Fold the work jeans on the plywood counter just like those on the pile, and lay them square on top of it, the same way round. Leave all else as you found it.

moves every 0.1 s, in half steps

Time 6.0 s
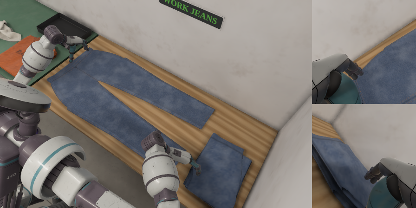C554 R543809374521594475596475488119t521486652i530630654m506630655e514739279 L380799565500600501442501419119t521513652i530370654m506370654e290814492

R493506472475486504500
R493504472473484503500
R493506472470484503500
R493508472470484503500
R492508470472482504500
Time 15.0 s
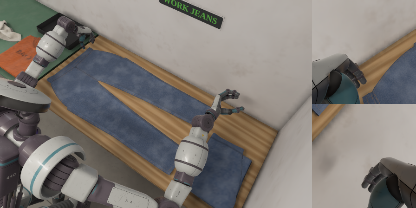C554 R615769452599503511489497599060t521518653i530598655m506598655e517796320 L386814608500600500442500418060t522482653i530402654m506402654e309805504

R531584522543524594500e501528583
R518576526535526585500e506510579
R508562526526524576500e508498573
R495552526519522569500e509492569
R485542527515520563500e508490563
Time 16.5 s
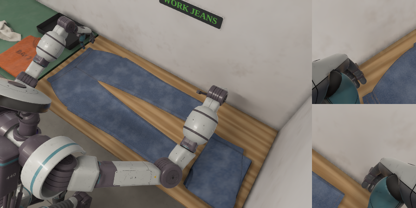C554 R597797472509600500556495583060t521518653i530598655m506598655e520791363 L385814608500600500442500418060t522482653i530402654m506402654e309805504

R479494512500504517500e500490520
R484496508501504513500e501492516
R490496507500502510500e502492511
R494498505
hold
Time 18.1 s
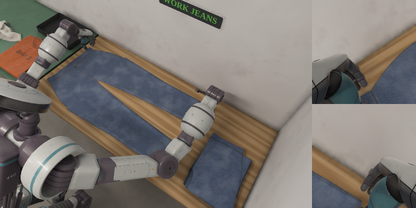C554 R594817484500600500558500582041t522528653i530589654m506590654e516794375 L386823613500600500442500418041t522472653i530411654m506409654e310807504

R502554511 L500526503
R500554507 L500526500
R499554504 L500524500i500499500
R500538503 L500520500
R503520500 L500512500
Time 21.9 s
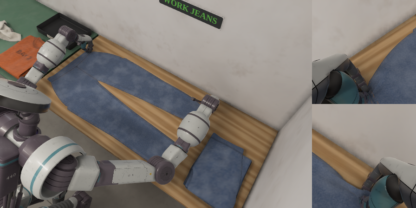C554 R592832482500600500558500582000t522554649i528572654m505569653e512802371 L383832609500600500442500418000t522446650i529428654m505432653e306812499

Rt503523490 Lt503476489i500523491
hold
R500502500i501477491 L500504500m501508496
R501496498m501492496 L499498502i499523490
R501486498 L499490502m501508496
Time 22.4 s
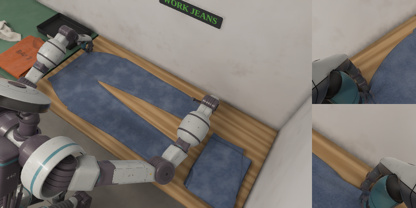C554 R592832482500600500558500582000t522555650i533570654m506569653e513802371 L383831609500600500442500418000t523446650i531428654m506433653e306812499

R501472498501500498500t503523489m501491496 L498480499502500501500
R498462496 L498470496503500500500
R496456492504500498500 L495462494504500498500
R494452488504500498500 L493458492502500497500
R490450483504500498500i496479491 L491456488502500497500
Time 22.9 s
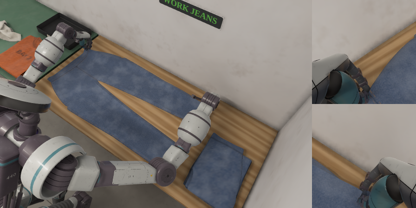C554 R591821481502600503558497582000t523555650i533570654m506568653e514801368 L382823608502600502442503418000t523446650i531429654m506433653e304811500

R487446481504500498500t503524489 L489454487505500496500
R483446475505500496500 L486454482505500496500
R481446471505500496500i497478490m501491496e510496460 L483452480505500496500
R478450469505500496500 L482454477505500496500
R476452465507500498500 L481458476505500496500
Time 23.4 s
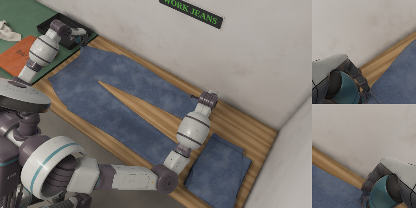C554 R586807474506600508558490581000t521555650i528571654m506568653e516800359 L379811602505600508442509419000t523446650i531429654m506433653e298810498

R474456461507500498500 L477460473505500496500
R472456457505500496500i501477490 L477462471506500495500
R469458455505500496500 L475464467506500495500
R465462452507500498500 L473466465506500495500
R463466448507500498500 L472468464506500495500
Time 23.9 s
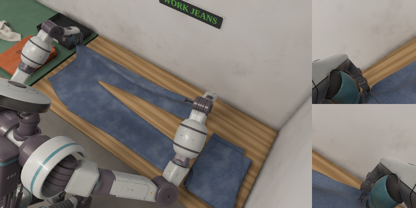C554 R578796463510598514557483580000t522555650i531571655m506568653e516802345 L373801594510598514443517420000t523446650i531429654m506433653e289812494

R463468446508500496500 L471472462505500496500
R461472444506498495500 L470476460507500498500
R460476443505498496500 L470478460508500496500
R459480440507500498500 L468482459506500495500
R459484440507500498500 L466484458506500495500
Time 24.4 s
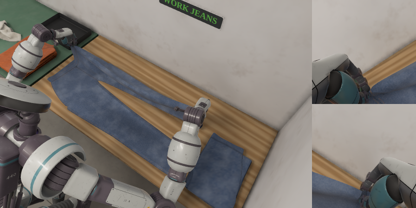C554 R568790448515597521556474579000t522555650i531571655m506568653e513805327 L365796584514597521444525421000t523446650i531429654m506433653e279815486

R460488443507500498500 L468488459506500495500
R460490446505500496500 L470492460506500495500e474520461
R463494448505500496500 L472496464505500496500
R469498455505500496500 L475498469505500496500
R481500471 L484498481
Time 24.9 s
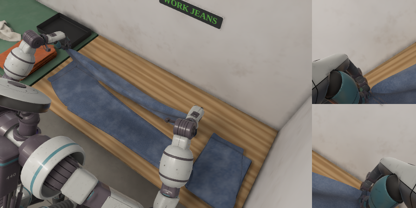C554 R558788435519595526555467577000t522555650i531571654m506568653e507807310 L358794574519595526445532423000t523446650i532429654m506433653e271820476

hold
L499500502
hold
hold
hold
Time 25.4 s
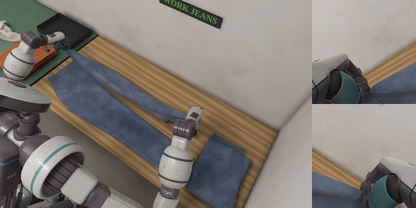C554 R558788435519595526555468577000t522555650i531571654m506568653e506808308 L358794574518595526445532423000t523446650i532429654m506433653e271820475

hold
hold
hold
hold
hold
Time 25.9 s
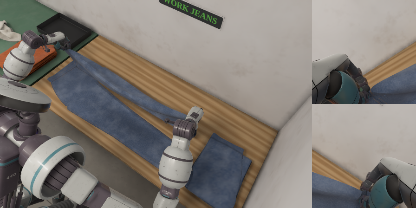C554 R558788435519595526555468577000t522555650i531571654m506568653e506808308 L358794574518595526445532423000t523446650i532429654m506433653e271820475

hold
hold
hold
hold
hold
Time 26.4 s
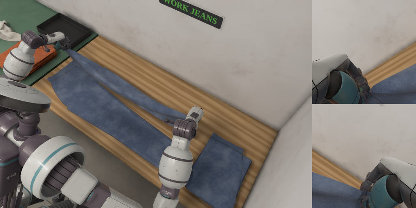C554 R558788435519595526555468577000t522555650i531571654m506568653e506808308 L358794574518595526445532423000t523446650i532429654m506433653e271820475

hold
hold
hold
hold
hold
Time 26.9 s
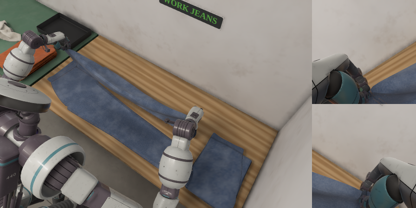C554 R558788435519595526555468577000t522555650i531571654m506568653e506808308 L358794574518595526445532423000t523446650i532429654m506433653e271820475

hold
hold
hold
hold
hold
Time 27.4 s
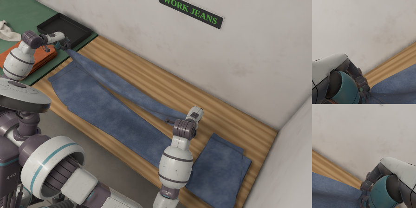C554 R558788435519595526555468577000t522555650i531571654m506568653e506808308 L358794574518595526445532423000t523446650i532429654m506433653e271820475

hold
hold
hold
hold
hold
hold
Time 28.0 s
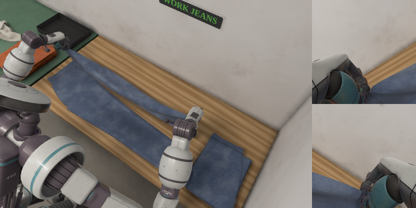C554 R558788435519595526555468577000t522555650i531571654m506568653e506808308 L358794574518595526445532423000t523446650i532429654m506433653e271820475

hold
hold
hold
hold
hold
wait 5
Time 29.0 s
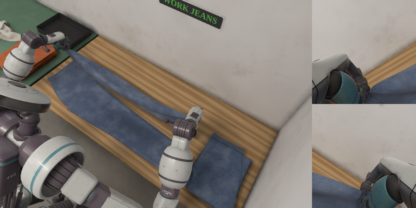C554 R558788435519595526555468577000t522555650i531571654m506568653e506808308 L358794574518595526445532423000t523446650i532429654m506433653e271820475

R489500482504500498500 L490500490504500498500
R476502465508500496500 L481502476506500495500
R465504452509500494500e453536456 L474502464509500494500
R462504447510500493500 L470504460510500493500
R460512443512500491500 L470510460512500491500
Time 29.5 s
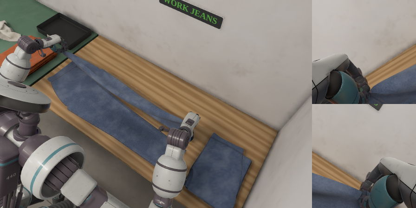C554 R552789426522592532553461575000t522555650i531571654m506568653e497814300 L354795567523592532446539425000t523446650i532429654m506433653e267825466

R458516439512500491500 L471516459512500491500t502476489
R458520439512500491500 L469518458513500492500
R458524442512500491500 L469520458513500492500
R460528443510500493500 L470524460512500491500
R462532447510500493500e394548462 L470528463512500491500e503538411
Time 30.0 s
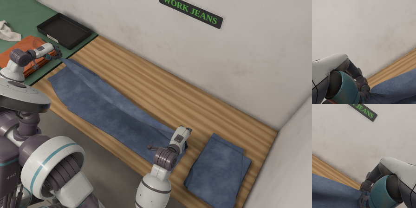C554 R542794411530586542550448570000t522555650i531570654m506568653e473828286 L346799557530586542450552430000t524446650i532429655m506433653e265836444

R463534448512500491500 L472530464513498492500
R465538452512500491500 L473534465513498492500
R469540455513500492500 L475534467512500491500
R469544458513500492500 L475538469512500491500
R474544461512500491500 L480538473512500491500
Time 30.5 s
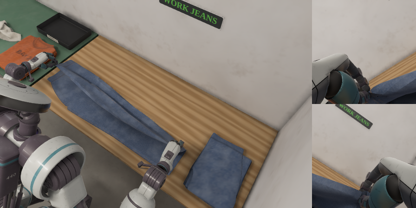C554 R533804399536578551545437563000t522555650i531570654m506568653e443836277 L340807548536578551455563437000t523446650i532429655m506433653e266843420

R478544466510500493500 L482538477510500493500
R481544471510500493500 L484538481510500493500
R483546475510500493500e425490470 L486540482510500493500
R484546478512500494500e438484469 L487540483510500493500
R487542481509500494500e453476466 L489536487510500493500
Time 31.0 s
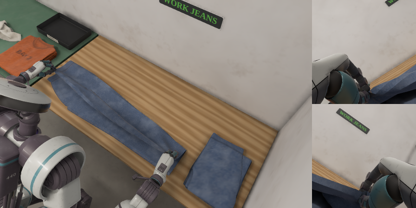C554 R528815392542570558540428557000t522555650i531570654m506568653e422834268 L336817543541570558459571443000t523445650i532429655m506433653e265844401

R491536486509500494500e470472466 L494530491509500494500
R494530491506500495500e484474471 L495524494506500495500
R498518496504500498500e493486482 L497516498
hold
hold
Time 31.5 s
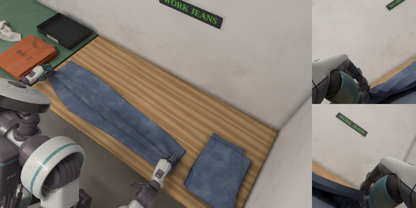C554 R527821390544565562538424553000t522555650i531570654m506568653e418829262 L335822542544565561462576447000t523445650i532429655m506433653e263842395

hold
hold
R498510496 L498508496
R495520494 L496516492
R494524491 L493520490503500500500
R495522494501500498500 L493520490
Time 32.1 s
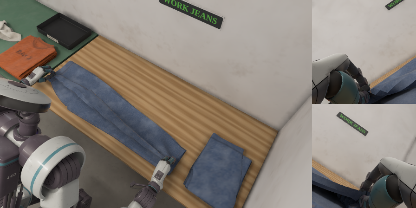C554 R526824389544565562538424553000t522555650i531570654m506568653e417826259 L334825540544565562462576447000t523445650i532429655m506433653e261841393

R495524494 L492520491e497496480
R495522494503500500500 L493518492501498498500e499496484
R496514495 L496512495e495496489
L500504497500500500500e498498496
R500500500 L500500500
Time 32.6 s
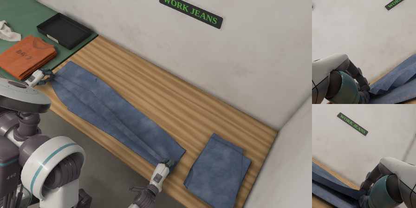C554 R525828388544564563537423552000t522555650i531570654m506568653e418821255 L333828539544564563463577448000t523445650i532429655m506433653e260840390

hold
hold
hold
R500498500t503524489 L500496500
R502496501t502516493i498483493m500494497 L502494501t501484493i498518493m500505498
R502494501t500499500i498496498m500502500 L502494501t499501500i498505498m500497500
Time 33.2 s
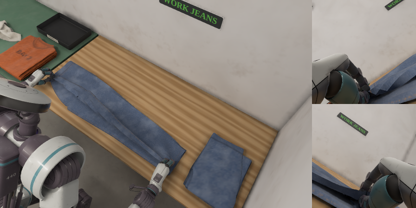C554 R525828388544564563537423552000t522554650i531571655m506568653e418822255 L333828539544564563463577448000t523446650i532428655m506433653e260840390

R502494501t499491503i499500500m500504501 L502494501t498510503i498500500m500495502
R502494501t499485503i499505500m500508501 L502494501t498515503i498496500m500492501
R500494503t500488503i500503500m500505501 L500494503t499512503i499497500m500496501
R500494503t500491501i500506500m500505500 L500496503t500508501i500495500m500495500
R502494501t500498500i500501500m500501500 L502496501t500501500i500499500m500499500
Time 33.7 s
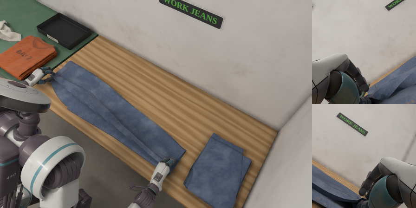C554 R525826389544564563537423552014t521540653i530574654m506575654e418823256 L334826539544564563463577448014t521460653i529425654m506425654e261840391

R502494501t500497500i500504500m500504500 L502494501t500503500i500496500m500496500
R500492500497500500500t500499500i500501500m500502500 L500492500t500501500i500499500m500499500
R496482495491500506500t500496500i500505500m500505500 L495482494495500504500t500504500i500495500m500496500
R493470490485500511500t500499500i500502500m500501500e486532532 L489472485488500509500t500501500i500499500m500499500
R488466486482500514500t500496500i500505500m500504500e498524526 L487466481485500511500t500504500i500496500m500496500
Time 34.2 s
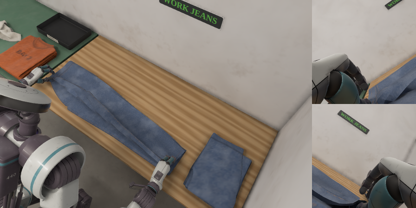C554 R525823388542569559540428557023t521536653i530579654m506580654e416828261 L333823538542568560460573445022t521463653i529421654m506421654e261841392

R489466485481500513500t500494500i500506500m500506500e516512512 L486466482485500511500t500507500i500494500m500493500
R490466483481500513500t500490500i500509500m500510500e530500502 L486466482486500509500t500510500i500490500m500490500
R489466485479500515500t500491500i500509500m500509500 L487466481486500509500t500509500i500491500m500491500
R491466486479500515500 L487466481485500511500
R492468487483500513500 L487468483486500509500
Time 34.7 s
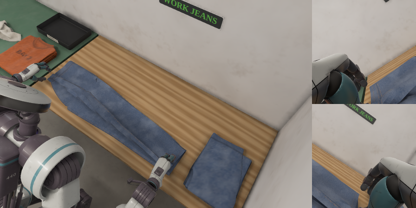C554 R521814383532583545548445568043t521526653i530590654m506590654e424827261 L329814532535579550454561435043t521473653i530410654m505410654e257838397

R494480491490500507500 L493478490491500506500
R497492498
hold
hold
L500500500 B499500500
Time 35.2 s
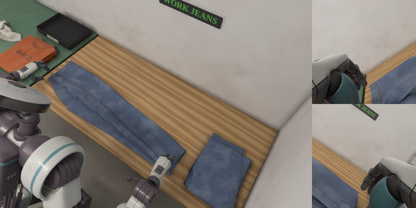C554 R521812382529586541550450570045t521526653i530591654m506591654e428825260 L328812531533582547453557433044t521474653i530410654m505410654e254836399

B495500500
B491500500
R497498498500500500500 B491500500
hold
B498500500
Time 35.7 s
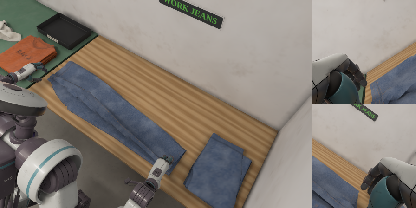C554 R518811378529586541550450570045t521526653i530591654m506591654e427825257 L325811528533582547453558433044t521474653i530410654m505410654e252836397

hold
B498500500
B496500500
B495500500
B495500500
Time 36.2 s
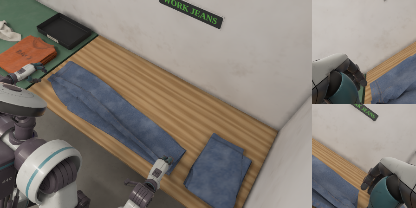C554 R517812377529586541550450570045t521526653i530591654m506591654e426825256 L325812527533582547453557433044t521474653i530410654m505410654e251836395

B494500500
B493500500
B492500500
B491500500
B491500500
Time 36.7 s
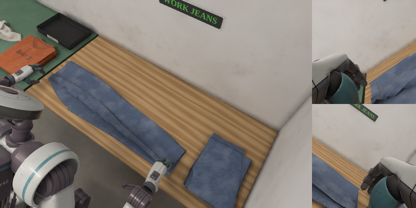C554 R515812374529586541550450571045t521526653i530591654m506591654e424825253 L322812523533582547453557433044t521474653i530410654m505410654e249836392

B490500500
B490500500
B490500500
B490500500
B489500500
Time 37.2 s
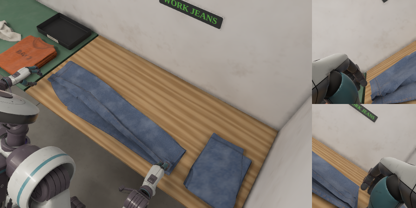C554 R512812370529586541550450571045t521526653i530591654m506591654e421825248 L319812519533582547453557433044t521474653i530410654m505410654e246836388

B489500500
B489500500
B489500500
B489500500
B489500500
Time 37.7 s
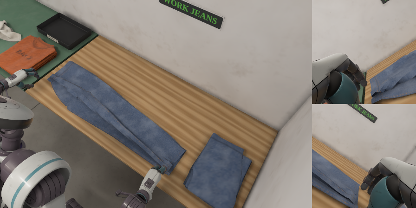C554 R509812365529586541550450571045t521526653i530591654m506591654e417825243 L316812514533582547453557433044t521474653i530410654m505410654e243836383

B489500500
B490500500
B491500500
B491500500
B492501500
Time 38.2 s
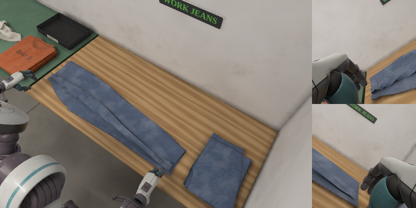C554 R506812361529586541550450571045t521526653i530591654m506591654e414825239 L313812510533582547453557433044t521474653i530410654m505410654e240836379

B492501500
R500500500 B493500500
B494499500
B495500500
B495500500
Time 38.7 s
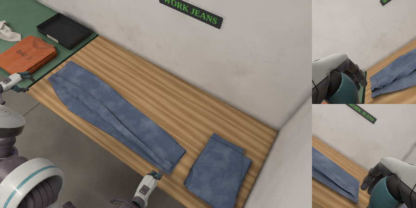C554 R504812358529586541550450570045t521526653i530591654m506591654e412825236 L311812507533582547453557433044t521474653i530410654m505410654e237836376

B496500500
hold
B499500500
hold
hold
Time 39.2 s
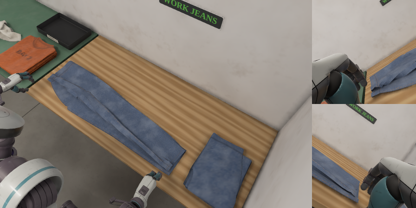C554 R503812357529586541550450571045t521526653i530591654m506591654e411825235 L310812507533582547453557433044t521474653i530410654m505410654e237836375

hold
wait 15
R509498514499500502500t500497500i500502500m500502500 L512498501499500502500t500502500i500498500m500498500
R518494530496500502500t500494500i500506500m500506500 L524496505495500504500t500506500i500494500m500494500
R524494542495500504500t500491500i500509500m500509500 L532494506494500505500t500509500i500491500m500491500
R522494548495500504500t501489500i500510500m500511500 L535496506494500505500t501511500i500489500m500489500
